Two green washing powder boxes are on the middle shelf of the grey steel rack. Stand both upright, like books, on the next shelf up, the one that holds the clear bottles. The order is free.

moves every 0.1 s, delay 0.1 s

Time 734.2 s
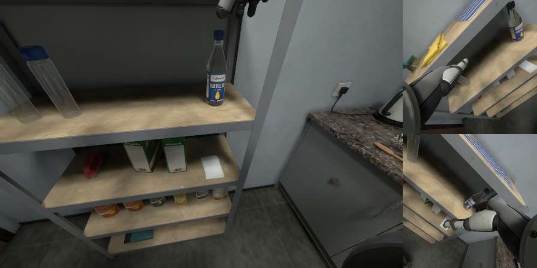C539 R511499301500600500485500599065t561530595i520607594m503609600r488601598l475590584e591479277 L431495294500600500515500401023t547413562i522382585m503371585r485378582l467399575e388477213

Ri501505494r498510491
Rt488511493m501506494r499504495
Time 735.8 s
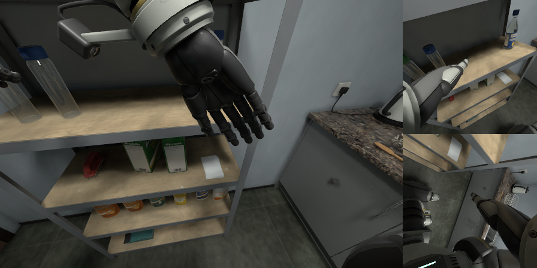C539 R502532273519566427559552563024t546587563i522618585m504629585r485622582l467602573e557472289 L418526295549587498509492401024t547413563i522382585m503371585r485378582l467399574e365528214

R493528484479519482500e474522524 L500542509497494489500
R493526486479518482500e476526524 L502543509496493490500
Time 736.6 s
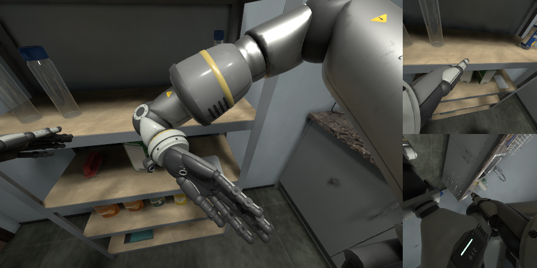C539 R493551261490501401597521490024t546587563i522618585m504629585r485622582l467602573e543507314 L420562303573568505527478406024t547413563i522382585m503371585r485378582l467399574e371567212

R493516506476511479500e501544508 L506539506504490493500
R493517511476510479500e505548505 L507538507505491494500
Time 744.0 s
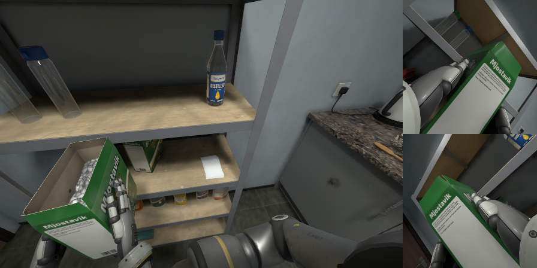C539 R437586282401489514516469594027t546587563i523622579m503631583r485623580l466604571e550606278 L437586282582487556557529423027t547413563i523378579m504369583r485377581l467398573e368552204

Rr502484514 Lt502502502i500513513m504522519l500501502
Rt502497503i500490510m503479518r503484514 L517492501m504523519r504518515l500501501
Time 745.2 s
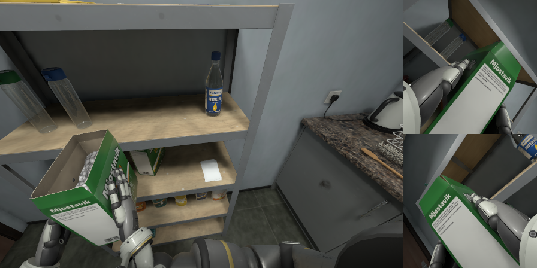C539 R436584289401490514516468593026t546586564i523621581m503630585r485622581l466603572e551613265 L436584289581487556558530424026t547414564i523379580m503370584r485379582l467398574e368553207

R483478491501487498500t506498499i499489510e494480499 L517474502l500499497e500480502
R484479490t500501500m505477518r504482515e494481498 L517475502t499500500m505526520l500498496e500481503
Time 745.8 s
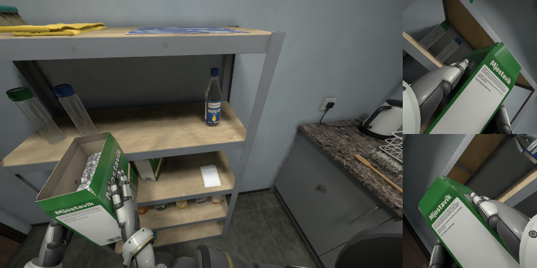C539 R436586289401490514516469594026t549586563i523620581m503629585r485622581l466603572e551616255 L436587288582488556557529424026t547413563i523379580m503370584r485378582l467397571e368555206

Rt499500500i500490510m505477518 Li500516514m505528521r505517515l500501502
Rt502499500l501499502 Ll500502503
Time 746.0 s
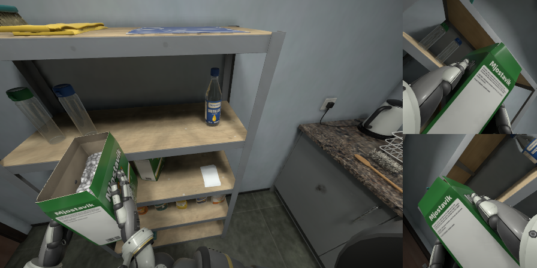C539 R436586289401490514516469594025t547587563i522620581m503629585r485622582l467603572e551616254 L436587289582487556557529424026t547413562i523379580m504370584r485378582l466394568e369554206

Rm505476518r505482515 Ll500501501
Rt502499500i500489511 Li500516514r504516514
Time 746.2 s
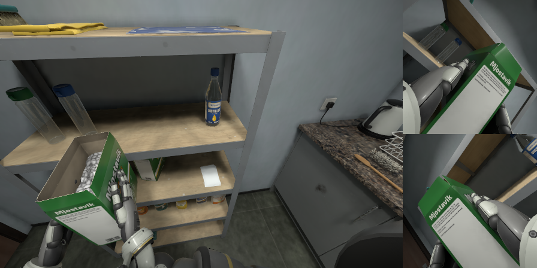C539 R436586289401490514516469594026t547587563i522621580m503629585r485622582l467603572e551616254 L436587289582487556557529424026t547413562i523379581m504370584r485378582l466396571e368554206

Rt502499500 Le497496511
Ri499488511m505476519l501496504 L518493502e495493514
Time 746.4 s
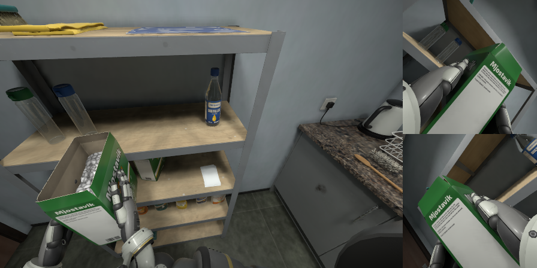C539 R436586289401490514516469594026t547586562i522621581m503629585r485622582l467603572e551616254 L436587289582487557557529424025t547413562i523379581m504370584r485378582l466397572e368554206

Ri499488512m505475519l500499501 Li499516514e497495512
Rt495502500
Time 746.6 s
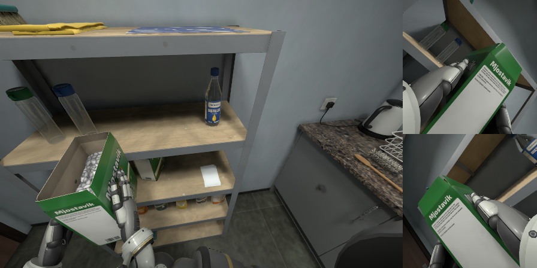C539 R436586289401490514516469594026t548586562i522621581m503629585r485622582l467603573e551616254 L436586289581487557558529424025t547413562i523379581m504370584r485378582l466397572e368553208

Rt494502500r505482515l500499500e497492533
Rl500498501e498486551
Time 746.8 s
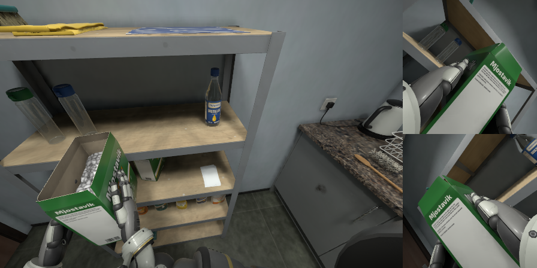C539 R436586289402490514517469594026t548586562i522621581m503629585r485622582l467603572e551616254 L436587289581487557558530424025t547413562i523379581m504370584r485378582l466397571e367553209

Rt498501500m506475520l500499500e496481557
Rt503500500i500488511m506474520l500499501e494477557 Lr504516513
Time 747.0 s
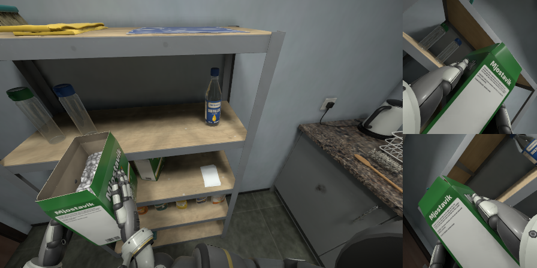C539 R436586289402490514517469594025t543588562i522621581m503629585r485622582l467603572e551614261 L436586289581487557558530424025t547413562i523379581m504370585r485378582l466397571e367553209

Rl500499501e491474556 Li499517515
Rm506474520r506482516e489471554
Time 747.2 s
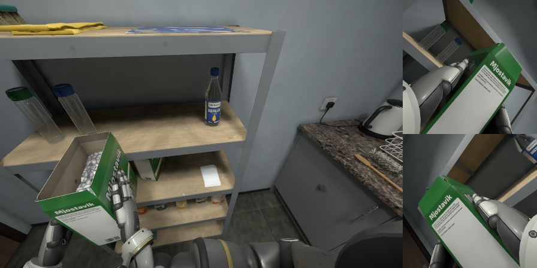C539 R436586289402490514517469594024t544588562i522621581m503630585r485622581l467603571e551611270 L436586289581488557558529424025t547413562i523379581m504370585r485378582l466397571e367553209

Ri500487512e487468551
R484496491t501499500l500499502e484465549 Lr504516514
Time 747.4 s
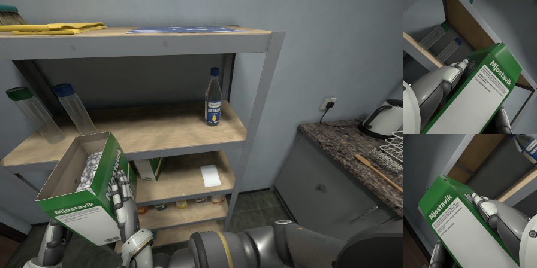C539 R436586289402490514517470594025t546588562i522621581m503630585r485622581l467602572e550607278 L436586289581487557558530424025t547413562i523379581m504370585r485378582l466397571e367553209

Re482463547
Rr506481516e479462544
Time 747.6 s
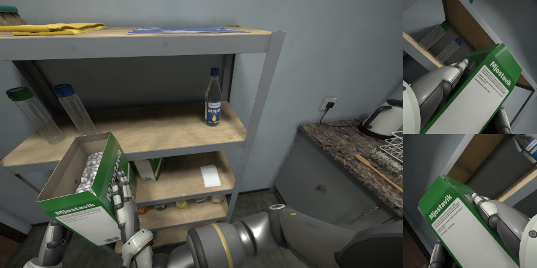C539 R436586289402490514517470594025t546588562i523621580m503630585r485622582l467602572e548602286 L436586289581487557558530424025t547413562i523379581m504370585r485378582l466397571e367553209

Rt500500501l501500500e477459541
R483488492503489497500t500500501i500486513l500500499e477464533 L516487502502514504500
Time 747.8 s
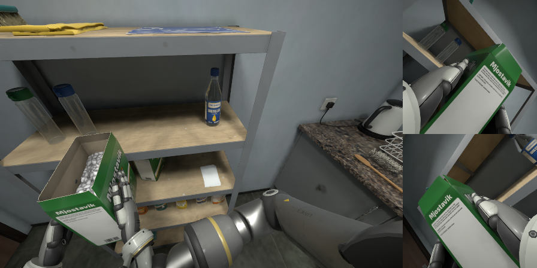C539 R436586289402490514517470594025t547587562i523621580m504630585r485622582l467602573e545596293 L436586289582487557557530424025t547413562i523379581m504370585r485378581l466397571e367553209

R481475493504493497500e479474522 L515474503502517504500
R481463493504496497500m506474520r505481515e479481514 L515461504502521503500
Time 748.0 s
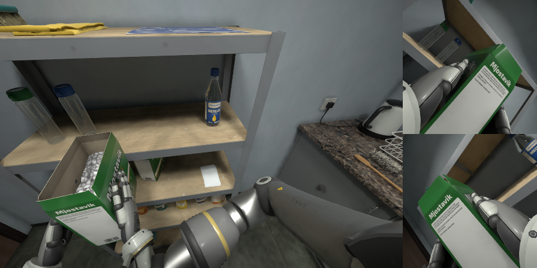C539 R436585289402490515518470594025t547587562i523621581m504629585r485622582l467602572e542591298 L435585289582488556557530423025t547413562i523379581m504370585r485378582l466397571e367551209

R481453494504499498500t501499500i499486513l500501500e476484510 L516452504503524503500i499517514m504527521
R483449497504501498500e476484510 L518448505503526504500
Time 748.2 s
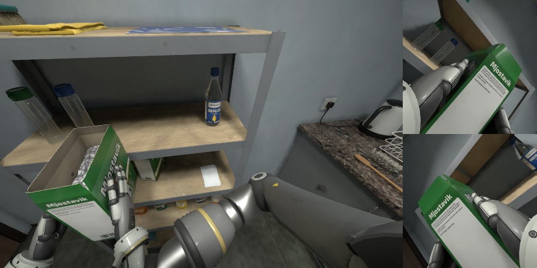C539 R436579290403490521523469592025t547587562i523621581m504629585r485622582l467602572e538589299 L435579289585487550552530420025t547413562i523379581m504370585r485378582l466397571e365543213

R486449502504501497500r505482514e478481511 L521447508503526504500e501457509
R491455511503499497500t500500501e489477516 L527452515503524503500
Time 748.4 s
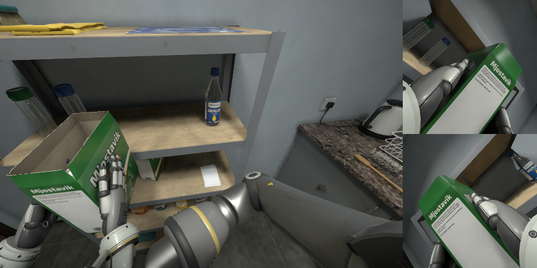C539 R435569291405490531533469589025t547587562i523621581m504629585r485622582l467604571e533588299 L435569291590487542544531415025t547413562i523379581m504370585r485378582l466397571e365531216

R497463521503496497500t499501500l499501499e505474520 L533460523503521503500r504516514
R502473530502493497500m506473520l499500500e521474523 L538470530502518503500
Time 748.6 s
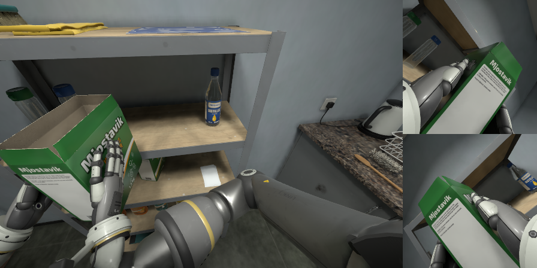C539 R437559294409489539540469586026t548587562i523621581m504630585r485622581l467604571e530586301 L436560294593487533536531412025t547413562i523379581m504370585r485379582l466397571e365525217

R504482536i499485513r505481516e534473524 L539478534502514504500
R504489538502486496500t501500500e543472522 L538484534502510504500i498518516
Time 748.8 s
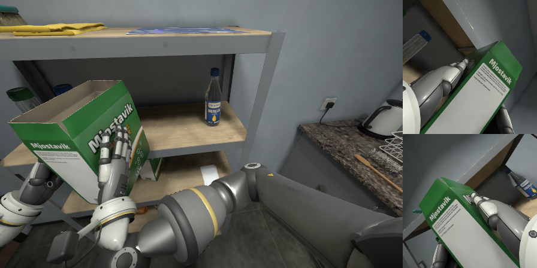C539 R441554301410489543544469584025t547587563i523621581m504630584r485622581l466604571e534583304 L440555302595486528531531410025t547413562i523379580m504370585r485378582l466397571e365533216

R504493538502484496500e548471519 L539488533502507504500m504528520
R505496539501483497500m505473521l500501499e548470515 L541492534501506503500
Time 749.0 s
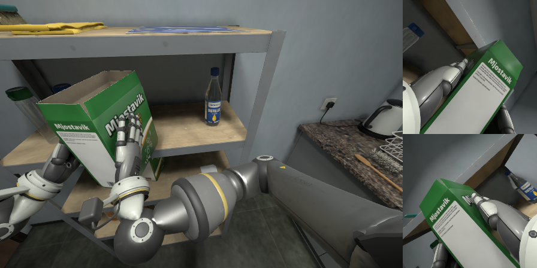C539 R445552310410489543544469584025t547587562i523620582m504630585r485622581l466604571e542579307 L444553311595487528531531410025t546412562i522379581m503371585r485379583l466397571e367554216

R506498539501483497500m505473520 L544493535502506503500
R506499539502483497500 L546493536503505503500m505526519r505514512
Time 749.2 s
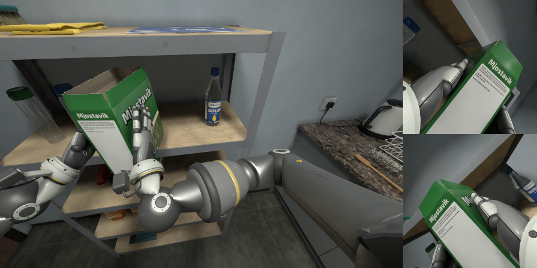C539 R450552319409490540541469586024t548587562i523619583m504629586r486621582l466604571e552576309 L448553320594487531533529410024t546412562i522380582m503372586r485380584l466397571e375575220

R505499537502482497500t499500500i498488510m505474519l501499501 L545488537504504503500i500517515
R504499536502482497500r504481516 L545487538504505504500r504511509
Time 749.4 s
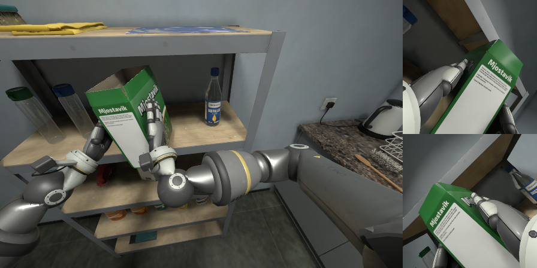C539 R454553328408490537538469587023t548587562i523618584m504628587r486622581l466605569e561572309 L453556328593488535537528411024t546412562i521379581m503372587r485382586l466397571e386591226

R505501536502482497500i498491508m504475518l500499500e530476501 L547491538504506504500i501517514m506524517
R505500536502482497500i498491508m504476518l500499500e524477501 L546494538504506504500i501518514r504511509
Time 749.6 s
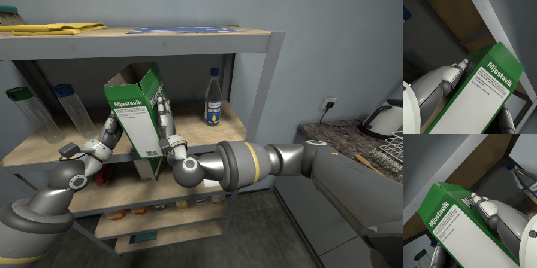C539 R459553337406490532534469589023t547587562i523618584m505628587r486621583l467604571e569569308 L456555338591488539541529413024t546413562i521380582m503373587r485381585l466397571e398600235

R504500535502483497500 L546494537503506503500r505512510
R503500533502483497500i498491508r504483514 L546495538503506503500i501517513m506523517r505511509
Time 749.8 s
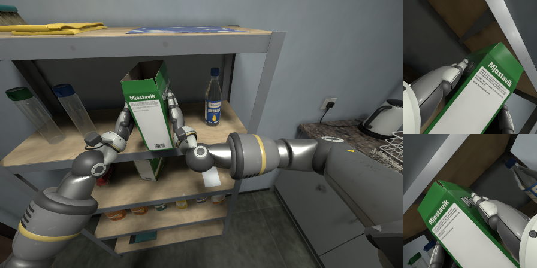C539 R464554347405490528530469590023t547587562i523618584m504628587r486620583l467603571e575565307 L461555347590488543544529415023t546413562i521381583m503373587r485381585l466397571e407604243

R503500532502482497500m504477517l500500501 L546496538503505504500i501515512
R500502526502483497500i499491508r504484513 L543498533502506504500i501514511m506522516r504510508
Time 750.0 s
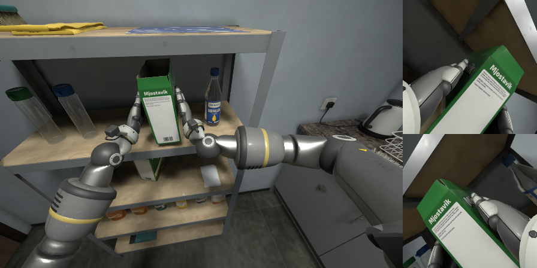C539 R468555356404490524527468591024t547587562i522619583m504628587r485620583l467603571e579564306 L466556356588487546548529417023t546413562i522382584m503373588r486381585l466397571e416606251

R495504516502485497500i499492508 L538501523502507503500i501513511r503509508
R488507504501486497500m505477517r505485513 L530505513i501513510m505521516r503508507
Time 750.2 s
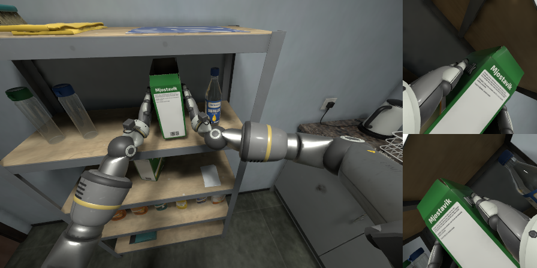C539 R473557364403490520523468592024t547587562i522619583m503628587r485620584l467603572e581564305 L470557364586488549550530419023t546413562i522382584m504373587r486381585l466397571e424606257

R483510494i500492508r505485512 L525508504i501512510
R485510490i500492508m505478517r505486512l500500499e493506501 L518508499m505520516r503507507
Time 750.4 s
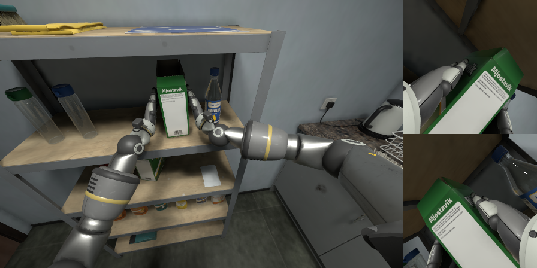C539 R475559368402490518521469593024t547587562i521620582m503628587r485620584l467603572e581566304 L472560367585487551552530420022t546413562i523382584m504373587r486380584l466397571e427606259

R493509490e499503499 L512507496i500512510r502507507
R503506491m504479516e507500496 L503504494i499511509m503520515r500507506
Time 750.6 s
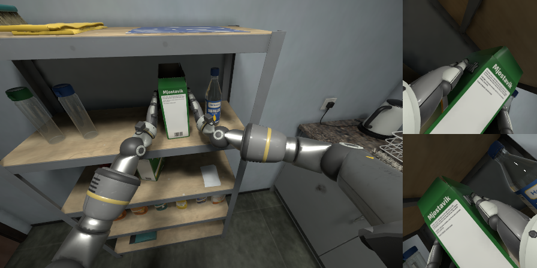C539 R475562369402490517520469593024t547587562i523619583m504627587r487619585l467603572e581567303 L472562368586487550551530420023t546413562i524382584m505373587r488380584l466397571e425606258

R514504493i498493506r501487510e514496494 L492502493m502520515r500507506
R519502485500492498500i498497502m501484511r500490507l500500501e522493490 L489501483m501518513r499503502
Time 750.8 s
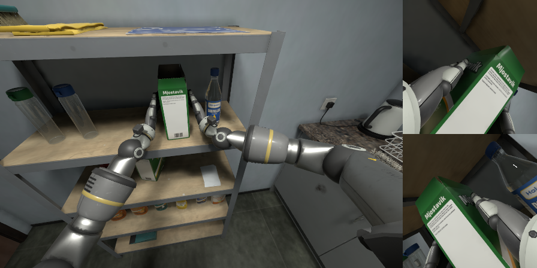C539 R477564368401491514517467593020t547587562i523616587m508624591r490616588l467603571e583568302 L470564367587487548549532419019t546413562i525386587m508376591r490383587l466397571e419604258

R518500469500493498500i500503497m501488507l500501500e527493485 L494499466500507503500i498500501m499514509r497497497
R516499454501494499500i501507494m500497502r497508494e529494481 L501498452500507502500i498492494m498506504r496492493
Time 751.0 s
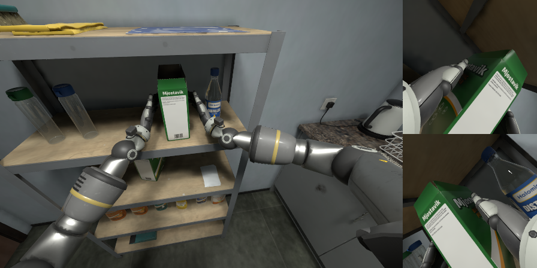C539 R482564366401492510512467594013t547587562i521612590m509614599r490607595l467603571e588567300 L467564364588488545546532417011t547413562i524392592m509386599r489387590l466397571e412601256

R513498448501495499500i501507493m500502499r496512491 L504499447500506502500i499491493m499503501r497492493
R511505450i501505495m499505498r496511491 L500504449499504502500i500493493m498498499
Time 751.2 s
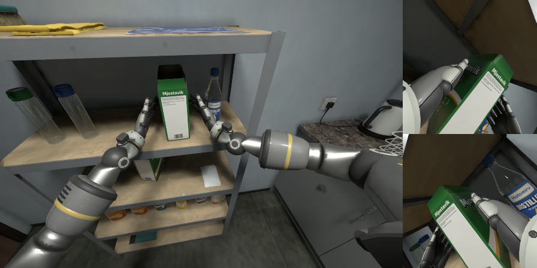C539 R485565356400493507509466594013t547587562i522616587m509610601r489607594l467604571e594566296 L467564354591490541542533415010t547413562i523389591m509391602r487383587l466397571e407602249

R509513454501499501500m498505497r498507493 L491510455499503501500i500494494m496491494
R500523460501501503500m495510492r499505494 L481517462498503500500m496486490r500499499
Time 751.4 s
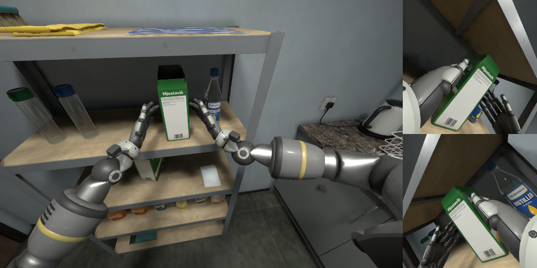C539 R487565345400493505506466594017t547587562i522619583m509613599r486616588l467604571e599566291 L467565343592492539539533414013t547413562i522384586m508392602r485378582l466397571e404603240

R485531468501502505500m495512489 L471524469497502499500i500497497m497487490r500500499
R473535474500503505500m497511490e475534501 L464529473497502498500m499491493
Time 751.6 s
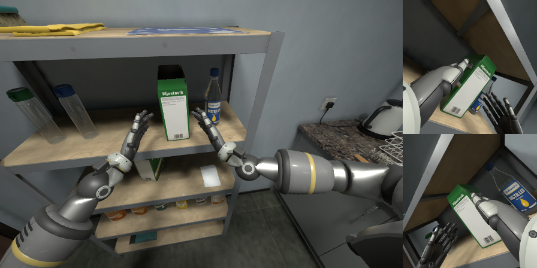C539 R488570336401491505508466594019t547587562i523621581m507617597r486620584l467604571e600569288 L463569334593492537538532413018t547413562i522380582m505384597r485378582l466397571e396600231

R466534476499505504500m499507493e469536502 L462529475497503499500m500492492
R463531477497506502500e464536500 L462528475497503499500
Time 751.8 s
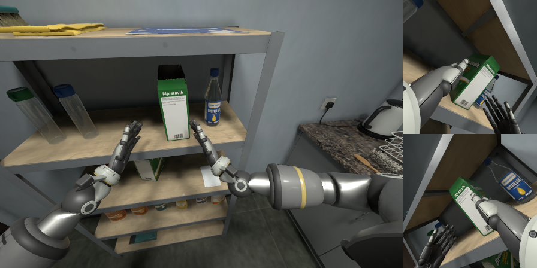C539 R482577330401488508511466593023t547587562i523621581m504626589r485621582l467604571e596576288 L456575328593492536537529412022t547413562i522379582m504376591r485378582l466397571e386591225

R462529478496506501500e461535497 L462527474497503499500m500497496
R461527481496506500500e459533495 L461528476496504499500r500500501
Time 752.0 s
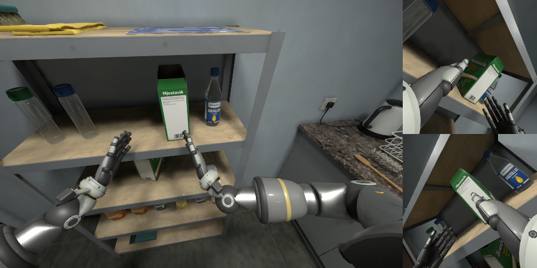C539 R474584325402486512516468593025t547587562i523621581m504628586r485621582l467604571e588584288 L447581322594492534535527410024t547413562i522379581m504372587r485378581l466397571e377579221

R459526484494507498500e457531494 L460528479496504499500
R458524487493507497500e456528492 L459529481496504499500
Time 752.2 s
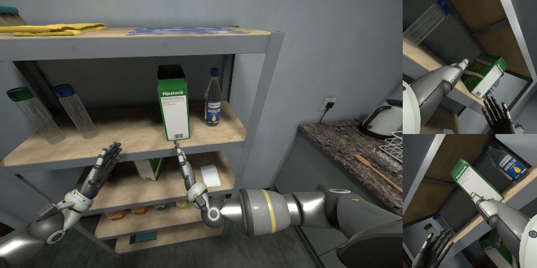C539 R466590321403486517521471593025t547587562i523621581m504629586r485621582l467604571e579592287 L439587317594493532533524409025t547413562i522379581m504371586r485378581l466397571e372570218

R458522489492507496500e455527486 L459529483496504499500r500501500
R464518491493506496500 L464525487497504499500r500499498
